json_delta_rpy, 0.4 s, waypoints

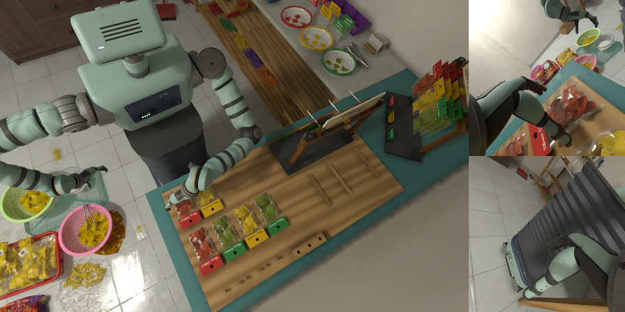R 63 -379 695, 1 0 -100, -50 87 -1, 81, tips 13 -10 103, 18 89 104, 3 90 105. L 395 -85 840, 0 1 -100, 3 100 1, 81, tips 13 13 102, 18 -90 104, 3 -92 104. Base. Camera 663 -43 1749, -33 24 -91, 51 86 4

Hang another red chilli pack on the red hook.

{"right": {"position": {"x": 0.1, "y": 0.2, "z": 0.0}}, "left": {"position": {"x": 0.1, "y": 1.0, "z": -32.2}, "rotation": {"roll": -0.5, "pitch": -0.4, "yaw": 0.0}, "thumb": {"thumb_x": 0.0, "thumb_y": -5.4, "thumb_z": 2.2}, "index": {"index_x": 0.0, "index_y": 2.0, "index_z": 1.0}, "middle": {"middle_x": 0.0, "middle_y": 3.0, "middle_z": 1.0}}}
